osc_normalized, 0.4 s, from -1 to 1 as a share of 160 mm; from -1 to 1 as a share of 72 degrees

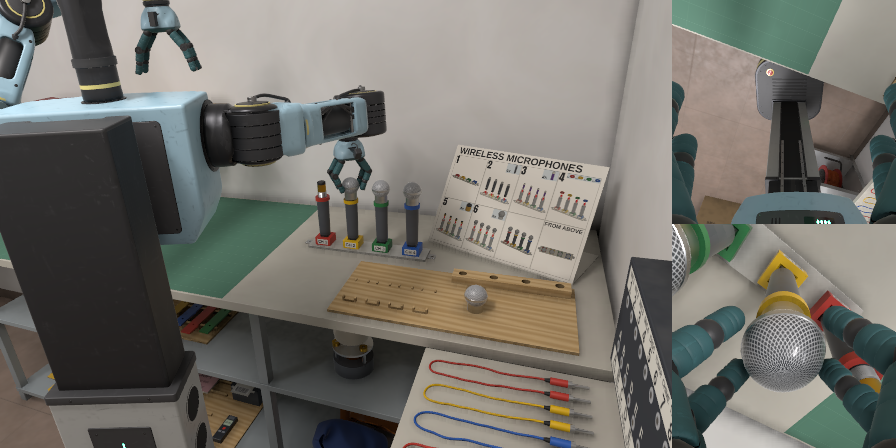R 574 -386 979, 0 1 -100, -31 95 1, 44, tips 19 -30 130, 19 30 131, -19 30 130, -19 -30 131. L 482 38 1338, 0 0 -100, 0 -100 0, 112, tips 19 66 131, 19 -66 131, -19 -66 131, -19 66 131. Base. Camera -741 -406 1441, 91 5 -40, 2 -100 -6

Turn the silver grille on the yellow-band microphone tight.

[0.001, -0.002, -0.002, 0.002, -0.005, 0.622, 0.18, -0.006, -0.006, 0.003, 0.000, 0.000, 0.000, 0.000, 0.006, 0.003, 0.000, -0.005, 0.006, 0.000, 0.000, 0.000, 0.000, 0.000, 0.000, -1.00, 0.000, 0.000, 0.000, 0.000, 0.000, 0.000, 0.000, 0.000, 0.000, 0.000, 0.000, 0.000, 0.000, 0.000, 0.000]
